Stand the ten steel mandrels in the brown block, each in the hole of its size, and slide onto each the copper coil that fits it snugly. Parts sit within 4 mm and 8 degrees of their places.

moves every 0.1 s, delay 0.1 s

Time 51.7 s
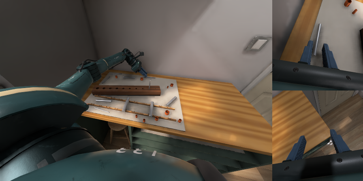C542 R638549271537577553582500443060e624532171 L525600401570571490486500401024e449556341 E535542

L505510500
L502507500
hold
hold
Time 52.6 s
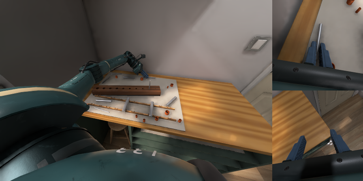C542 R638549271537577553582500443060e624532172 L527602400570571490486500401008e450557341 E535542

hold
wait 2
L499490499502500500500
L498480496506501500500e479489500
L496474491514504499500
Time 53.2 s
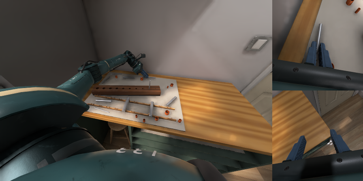C542 R638549271537577553582500443060e624532171 L526598400570571493485504401008e446555340 E535542

L494477485522506500500
L491479480528507501500
L489482475534509505500
L488484470537511509500
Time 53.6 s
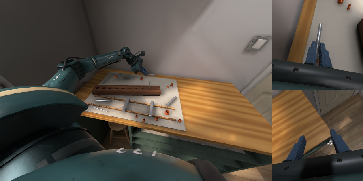C542 R638549271537577553582500443060e624531171 L523590394569572510478534409008e432552337 E535542

L487484467539512514500
L486485466537513519500
L486486466536513524500
L484486466534512529500
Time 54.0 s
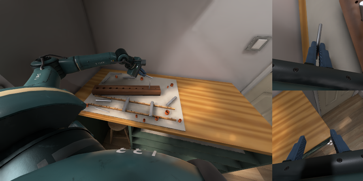C542 R638549271537577553582500443060e624531172 L516584378555572543448570450008e415545329 E535542

L483485465531512534500
L482485464527512538500
L482486464521512541500e522490514
L482488468515511541500e529488517
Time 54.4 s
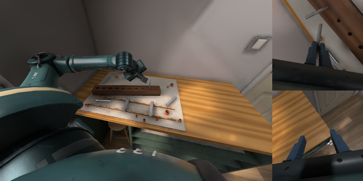C542 R638549271537577553582500443060e624531172 L510578365532571563416552484008e416544330 E535542

Re500500500 L484491474510510538500e531488516
L488496482505507531500
L492501494502505522500
L495503502501503513500
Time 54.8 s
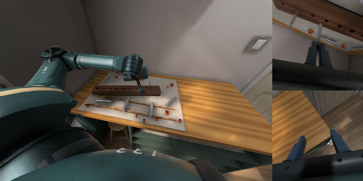C542 R638549271537577553582500443060e624532171 L504576356506571571400508500008e426540336 E535542

L498503503500501506500
hold
hold
hold
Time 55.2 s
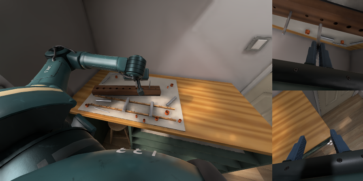C542 R638549271537577553582500443060e624532171 L503577357501571571400500502008e429539337 E535542

L500504497
L500508495
L500508497
L500505501
L500504503
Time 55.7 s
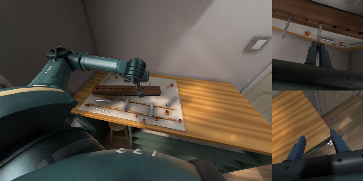C542 R638549271537577553582500443060e624532171 L503579356501571571400500502008e429540337 E535542

L499504503
L499505502
L500505500
hold
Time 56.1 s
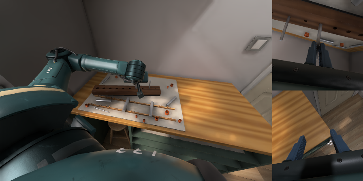C542 R638549271537577553582500443060e624532171 L503581357501571571400500502008e429541337 E535542

hold
hold
L500503500
L500507500
